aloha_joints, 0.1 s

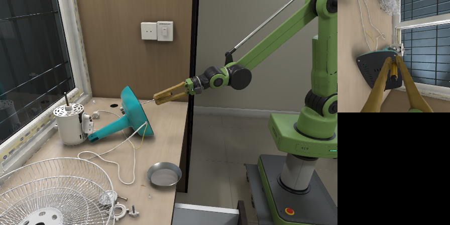R joints 68 19 128 -8 18 93, 353 -811 194, 30 -90 -31, 20 -25 95, 10. Torso joints 14. Camera 1252 -644 606, -88 -12 -46, -13 99 0
[1.194, 0.335, 2.242, -0.148, 0.312, 1.629, 0.10, 0.014]

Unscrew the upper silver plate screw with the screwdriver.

[1.196, 0.340, 2.247, -0.145, 0.315, 1.259, 0.00, 0.014]
